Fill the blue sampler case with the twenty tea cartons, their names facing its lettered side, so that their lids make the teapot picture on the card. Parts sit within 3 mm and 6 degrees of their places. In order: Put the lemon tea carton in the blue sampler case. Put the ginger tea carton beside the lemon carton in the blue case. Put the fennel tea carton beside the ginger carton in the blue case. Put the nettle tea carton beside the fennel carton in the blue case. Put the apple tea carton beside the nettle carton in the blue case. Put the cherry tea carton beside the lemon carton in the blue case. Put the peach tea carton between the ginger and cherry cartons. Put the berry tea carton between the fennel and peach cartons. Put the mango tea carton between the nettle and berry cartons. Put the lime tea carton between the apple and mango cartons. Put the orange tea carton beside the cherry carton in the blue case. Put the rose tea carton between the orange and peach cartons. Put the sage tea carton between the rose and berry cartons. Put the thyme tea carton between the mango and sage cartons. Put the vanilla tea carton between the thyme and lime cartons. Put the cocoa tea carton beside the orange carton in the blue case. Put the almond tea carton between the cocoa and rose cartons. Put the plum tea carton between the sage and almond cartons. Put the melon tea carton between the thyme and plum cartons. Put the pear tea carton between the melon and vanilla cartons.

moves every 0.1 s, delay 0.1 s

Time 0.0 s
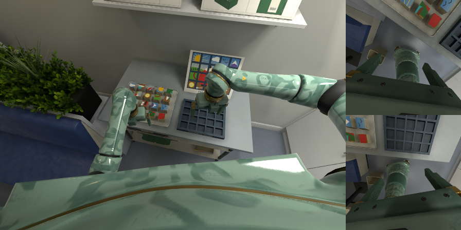C560 R539631330500600499599500511110e606565304 L458651326500600500599500511110e448609255 E494560

hold
R502497499
R506492499
R513482499e513481499
R520471498 L500499499
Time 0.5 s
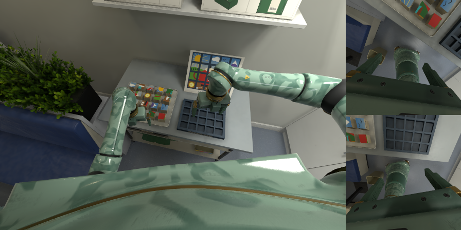C560 R542627329500600500599500511110e609561303 L458651326500600500599500511110e448609255 E494560

R525464498
R527461498
R528461498
R528461498
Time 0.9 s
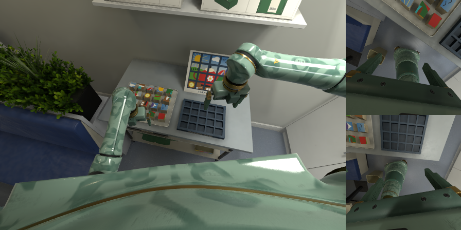C560 R554610329500600500599500511110e619550298 L458651326500600500599500511110e448609255 E494560

R527462497
R527462497
R522469498
R514480499
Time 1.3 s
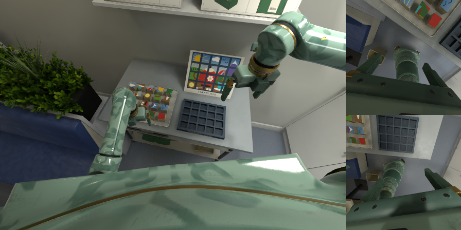C560 R565595328500600500599500511110e627541291 L458651326500600500599500511110e448609255 E494560

R507490500
R502496500
hold
hold
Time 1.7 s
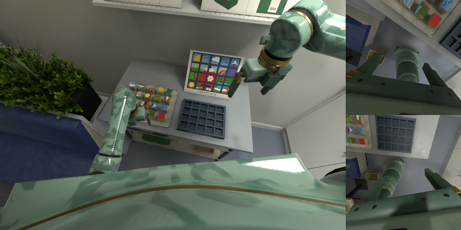C560 R567592328500600499599500511110e628540289 L458651326500600500599500511110e448609255 E494560

hold
B501500496
B504498485
B508496470
B511495457
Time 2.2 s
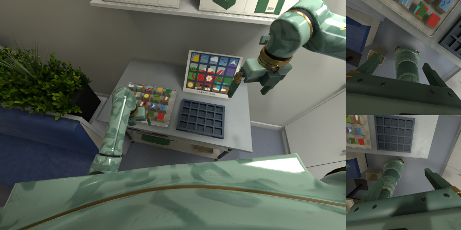C560 R567592328501600499599500511110e629540289 L459651326500600501599500511110e449609257 E494560

B514494445
B516493436
B518492431
B518491429
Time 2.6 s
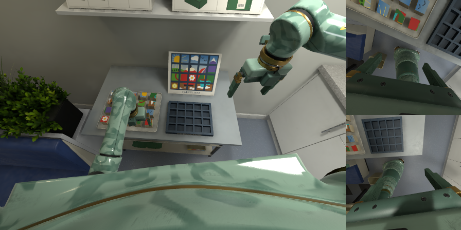C560 R567592328500600499599500511110e628540290 L458651326500600500599500511110e448609255 E494560

B518491430
B517492436
B515493444
B512495454
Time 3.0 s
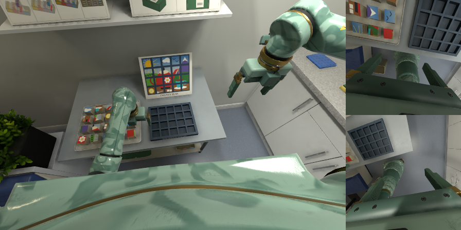C560 R566592328500600499599500511110e628540288 L458651326500600500599500511110e448609257 E494560

B508497468
B504498483
hold
hold
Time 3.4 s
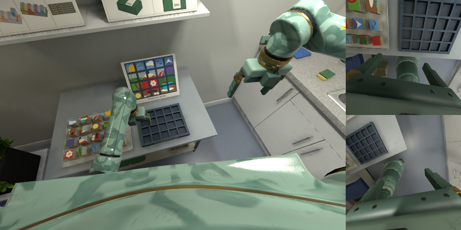C560 R566592328500600499599500511110e627540289 L458651326500600500599500511110e448609255 E494560

hold
hold
hold
hold
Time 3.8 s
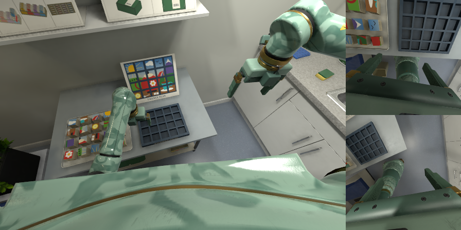C560 R567592328500600499599500511110e627540290 L458651326500600500599500511110e448609255 E494560

hold
hold
R500502500 L500499500
R500506500e500507500 Le505506501
R500508499e500509500 L500500500e506509501
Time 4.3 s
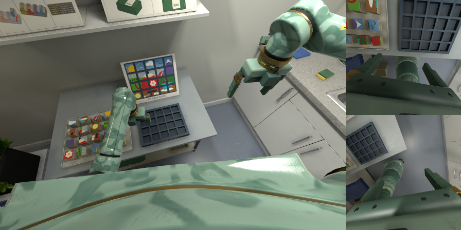C560 R567593328500600499599500511110e628541290 L458651326500600500599500511110e449610255 E494560

R500506499e500507500 Le505507501
hold
hold
hold
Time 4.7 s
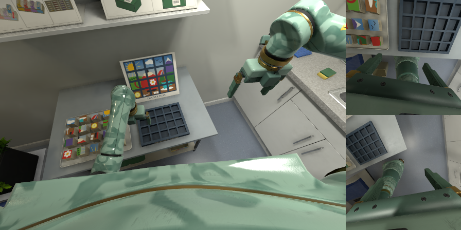C560 R567592328500600499599500511110e627540290 L458648326500600500599500511110e450609255 E494560

R500503500e500503500 L500503499e500504500
R500510500e500509500 L500510500e500510500
R500517500e500515501 L500518500e500517500
R500523500e500519501 L500523500e498521500
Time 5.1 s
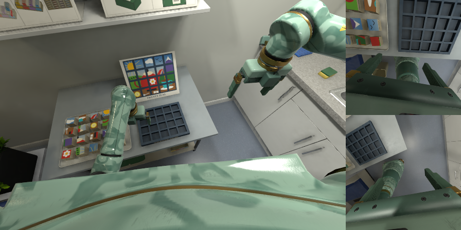C560 R567593328500600499599500511110e628539290 L458649326500600500599500511110e450609255 E494560

R500526499e500522500 L500526499e497522499
R500523499e500521500 L500523499e499521500
R500520500e500520501 L500520499e500521500
R500520500e500520501 L500520500e500521500
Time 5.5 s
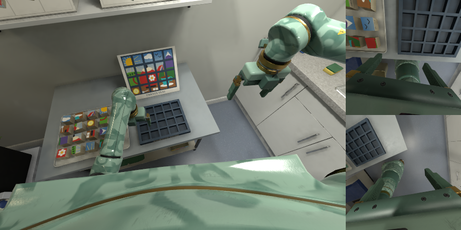C560 R567594327500600499599500511110e628540289 L458650325500600500599500511110e449610254 E494560

R500519500e500520501 L500519500e501521501
R500519500e500520501 L500519500e501521501
R500517499e501519501 L500518500e502521500
R500512499e501517501 L500512500e505520501
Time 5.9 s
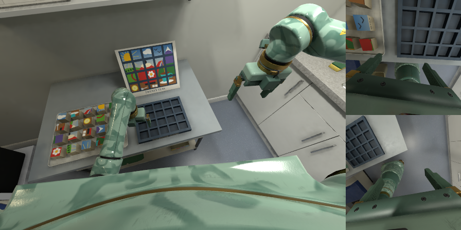C560 R567593326500600499599500511110e628539288 L459650324500600500599500511110e450610253 E494560

hold
hold
hold
R499501499 L499501499
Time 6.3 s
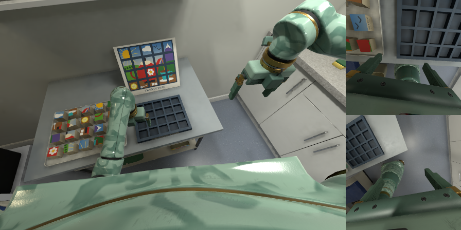C560 R567592325500600499599500511110e628538288 L459648323500600500599500511110e451610253 E494560

hold
hold
Le482501503
L500500500e463500507
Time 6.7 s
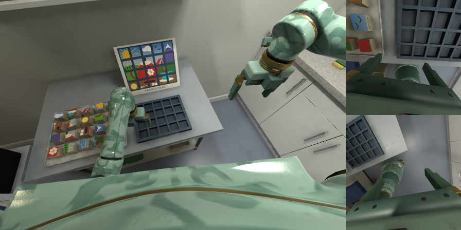C560 R567592325500600499599500511110e628539288 L459648323500600500599500511110e447610253 E494560

Le455496511
Le453492513
Le453487516
Le455483519
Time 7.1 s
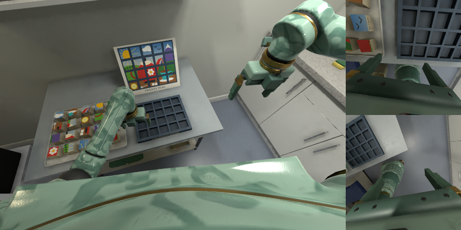C560 R567592325500600499599500511110e628539288 L459648323499600501599501511110e428607259 E494560

Le458479521
Le462475522
Le466472523
Le470471524
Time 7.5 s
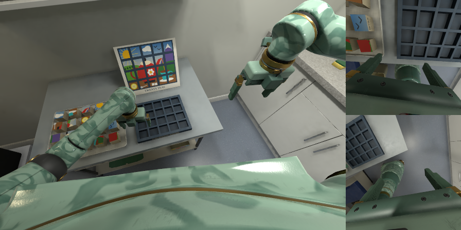C560 R567592325500600499599500511110e628539288 L459648324499600501599501511110e412596268 E494560

Le475469524
Le480468524
Le484467523
Le487466523
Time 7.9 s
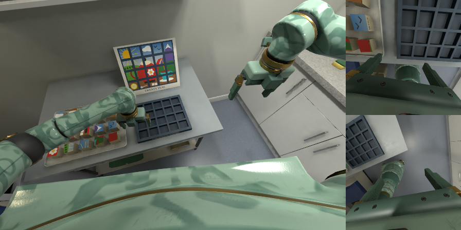C560 R567592325500600499599500511110e628539288 L459648323499600501599500511110e403583278 E494560

Le491466523
Le495466522
Le499465522
Le503464522
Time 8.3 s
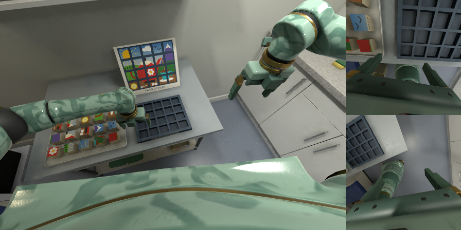C560 R567592325500600499599500511110e628539288 L459648323500600501599500511110e400568288 E494560

Le505467520
L499499500
hold
hold
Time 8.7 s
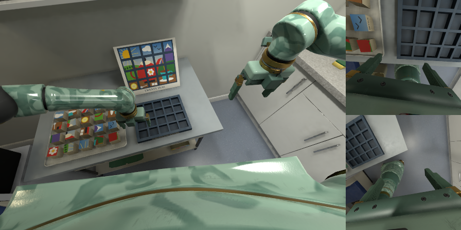C560 R567592325500600499599500511110e628539288 L458648323500600500599500511110e402559293 E494560

hold
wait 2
R500501500
R500503500 L500499499
R500505499e500505500 Le499499502
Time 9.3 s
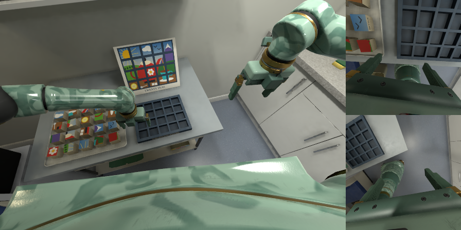C560 R567592325500600499599500511110e628539288 L459648323500600500599500511110e402559293 E494560

R500506499e500507500 Le498500503
R500507500e500508501 Le498502502
R500508500e500509501 Le497503502
R500510499e500511501 L500499500e497504502
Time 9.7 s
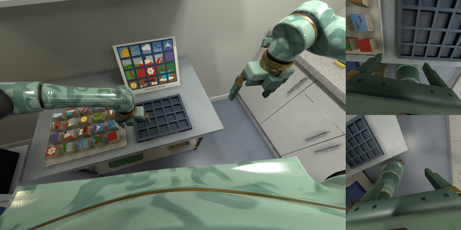C560 R567592325500600499599500511110e629539288 L459645323500600500599500511110e401557294 E494560

R500512499e500513501 Le496505502
R500513500e500514501 Le496505502
R500514500e500515501 Le496506502
R500516500e501516501 Le496506503
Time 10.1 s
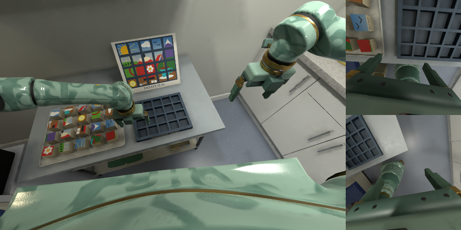C560 R567592324500600499599500511110e629539287 L459640322500600500599500511110e399554294 E494560

R500517500e501517502 L500499500e495507503
R500517500e501519502 Le495508503
R500518499e501520501 Le496507503
R500520499e501520501 Le496507503
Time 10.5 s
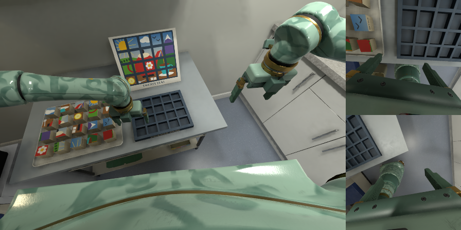C560 R567592322500600499599500511110e629540286 L459631320500600501599500511110e397549293 E494560

R500521499e501520502 Le496508503
R500521500e501521502 Le496508503
R500521500e501521502 L500499500e496507503
R500522499e501521502 Le496507504
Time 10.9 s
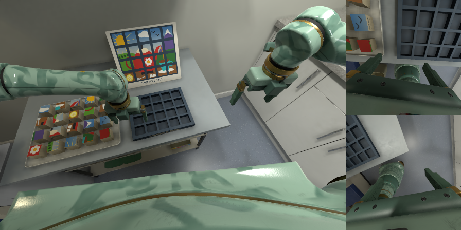C560 R567593320500600499599500511110e630541284 L459622318500600501599500511110e395544292 E494560

R500522499e501522503 Le496508504
R500523500e501523503 Le496509504
R500523500e501524503 Le496509504
R500522500e501524503 Le497508504
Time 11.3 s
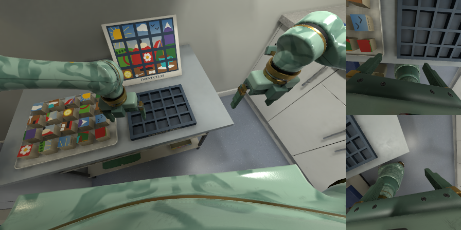C560 R568593317500600499599500511110e631539283 L459614315500600501599500511110e394538291 E494560

R500522499e501523503 Le497508504
R500522499e501523503 Le497508504
R500522500e501523503 Le497508504
R500521500e501523503 Le497508504
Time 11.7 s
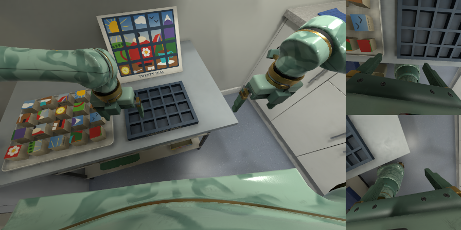C560 R568593313500600499599500511110e632541280 L460602311500600501599500511110e393531289 E494560

R500520500e501522503 Le498508504
R500520499e501521503 Le498508504
R500519499e501521503 Le498508504
R500518499e501522504 Le498508504
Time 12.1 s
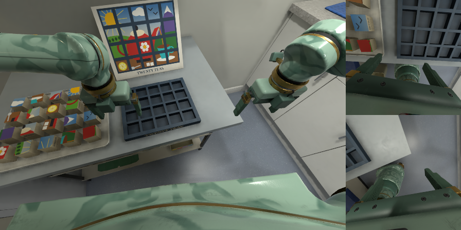C560 R569593309500600499599500511110e633541277 L460593307500600501599500511110e392525286 E494560

R500517500e501522504 Le498508504
R500516500e501519503 L500500500e499507503
R500514499e501516503 Le499506503
R500513499e501514502 Le499505503
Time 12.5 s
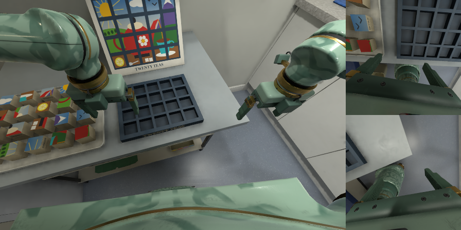C560 R569591305500600499599500511110e634541274 L461584303500600501599500511110e391519283 E494560

R500512500e500514502 L500501500e499505502
R500511500e500512502 Le500504502
R500510499e501510502 L500501499e500504502
R500508499e501509501 Le500504502
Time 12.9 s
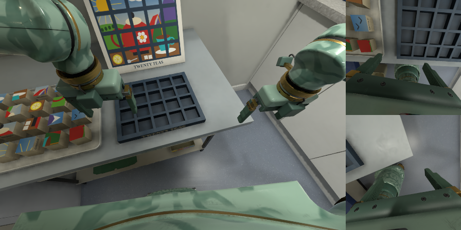C560 R569591303500600499599500511110e635540273 L461578301500600501599500511110e391515282 E494560

R500506499e501507500
R500504499e501505500
R500503499e499505501
hold
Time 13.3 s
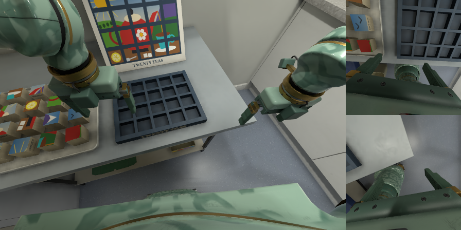C560 R569591301500600500599500511110e635540271 L461576299500600500599500511110e391514281 E494560

hold
hold
E504498
E523490
E554477
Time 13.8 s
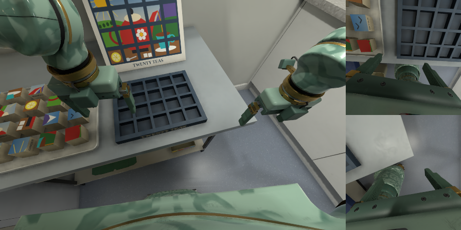C560 R570591301500600499599500511110e635540271 L461576299500600500599500510110e392514281 E494560

E586465
E605456
E607456
E588463
